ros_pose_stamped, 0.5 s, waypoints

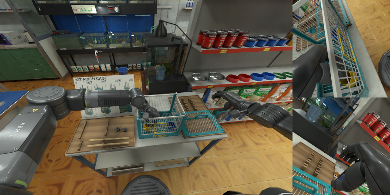R 435 -459 209, 47 1 -88, 88 3 47, 60, tips 15 9 124, 21 84 126, 4 84 126, -12 84 122, -28 87 109. L 389 -61 108, -14 18 -97, -21 96 21, 0, tips 14 -37 125, 24 -51 125, 6 -52 125, -10 -42 58, -22 -41 52. Base. Head -5 43. Camera 74 -10 628, 73 -6 -68, -9 -100 0
right_pose: {position: {x: 0.4350, y: -0.4591, z: 0.2087}, orientation: {x: 0.675, y: 0.697, z: 0.171, w: 0.169}}
right_gripper: {position: 0.0602}
right_thumb: {thumb_x: 0.0150, thumb_y: 0.0092, thumb_z: 0.1243}
right_index: {index_x: 0.0209, index_y: 0.0844, index_z: 0.1256}
right_middle: {middle_x: 0.0041, middle_y: 0.0845, middle_z: 0.1256}
right_ring: {ring_x: -0.0123, ring_y: 0.0844, ring_z: 0.1217}
right_little: {little_x: -0.0275, little_y: 0.0869, little_z: 0.1087}
left_pose: {position: {x: 0.3888, y: -0.0613, z: 0.1080}, orientation: {x: 0.110, y: -0.987, z: -0.098, w: 0.062}}
left_gripper: {position: 0.0000}
left_thumb: {thumb_x: 0.0142, thumb_y: -0.0374, thumb_z: 0.1248}
left_index: {index_x: 0.0237, index_y: -0.0511, index_z: 0.1254}
left_middle: {middle_x: 0.0057, middle_y: -0.0517, middle_z: 0.1251}
left_ring: {ring_x: -0.0097, ring_y: -0.0420, ring_z: 0.0578}
left_little: {little_x: -0.0217, little_y: -0.0413, little_z: 0.0522}
base: {forward: 0.0000, left: 0.0000, turn_left: 0.000}
head: {pan: -0.086, tilt: 0.751}

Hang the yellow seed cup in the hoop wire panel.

right_pose: {position: {x: 0.4352, y: -0.4592, z: 0.2086}, orientation: {x: 0.675, y: 0.697, z: 0.172, w: 0.169}}
right_gripper: {position: 0.0598}
right_thumb: {thumb_x: 0.0152, thumb_y: 0.0096, thumb_z: 0.1243}
right_index: {index_x: 0.0209, index_y: 0.0846, index_z: 0.1256}
right_middle: {middle_x: 0.0041, middle_y: 0.0846, middle_z: 0.1256}
right_ring: {ring_x: -0.0123, ring_y: 0.0846, ring_z: 0.1217}
right_little: {little_x: -0.0274, little_y: 0.0870, little_z: 0.1087}
left_pose: {position: {x: 0.3890, y: -0.0612, z: 0.1077}, orientation: {x: 0.110, y: -0.987, z: -0.098, w: 0.062}}
left_gripper: {position: 0.0087}
left_thumb: {thumb_x: 0.0142, thumb_y: -0.0327, thumb_z: 0.1243}
left_index: {index_x: 0.0236, index_y: -0.0560, index_z: 0.1251}
left_middle: {middle_x: 0.0057, middle_y: -0.0571, middle_z: 0.1249}
left_ring: {ring_x: -0.0098, ring_y: -0.0421, ring_z: 0.0577}
left_little: {little_x: -0.0212, little_y: -0.0408, little_z: 0.0524}
head: {pan: -0.085, tilt: 0.749}
